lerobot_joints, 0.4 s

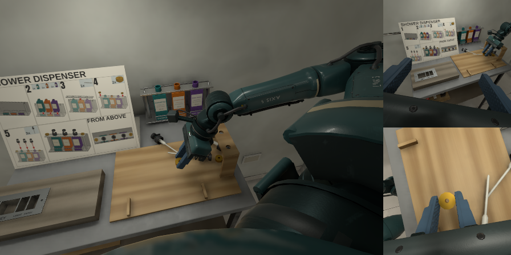R joints 92 80 -114 130 -99 45 -10, 357 -233 94, 23 42 -88, 86 -51 -2, 26. L joints -31 52 84 133 -47 82 -33, 261 330 405, 62 -72 -32, -79 -59 -18, 110. Torso joints 483. Base. Head -40 44. Camera 91 -53 535, 55 -46 -69, -64 -77 0
{"right_j1.pos": 91.6, "right_j2.pos": 80.5, "right_j3.pos": -114.5, "right_j4.pos": 130.3, "right_j5.pos": -99.0, "right_j6.pos": 44.6, "right_j7.pos": -10.1, "right_grip.pos": 24, "left_j1.pos": -30.6, "left_j2.pos": 51.6, "left_j3.pos": 84.5, "left_j4.pos": 132.8, "left_j5.pos": -47.5, "left_j6.pos": 81.7, "left_j7.pos": -33.3, "left_grip.pos": 100, "t1.pos": 483.2, "forward.pos": 0.0, "left.pos": 0.0, "turn_left.pos": 0.0, "pan.pos": -40.1, "tilt.pos": 43.9}

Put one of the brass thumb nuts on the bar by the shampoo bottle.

{"right_j1.pos": 98.1, "right_j2.pos": 71.2, "right_j3.pos": -110.6, "right_j4.pos": 116.3, "right_j5.pos": -84.0, "right_j6.pos": 50.0, "right_j7.pos": -17.8, "right_grip.pos": 0, "left_j1.pos": -30.6, "left_j2.pos": 51.6, "left_j3.pos": 84.4, "left_j4.pos": 132.8, "left_j5.pos": -47.5, "left_j6.pos": 81.7, "left_j7.pos": -33.3, "left_grip.pos": 100, "t1.pos": 483.3, "forward.pos": 0.0, "left.pos": 0.0, "turn_left.pos": 0.0, "pan.pos": -40.1, "tilt.pos": 43.9}
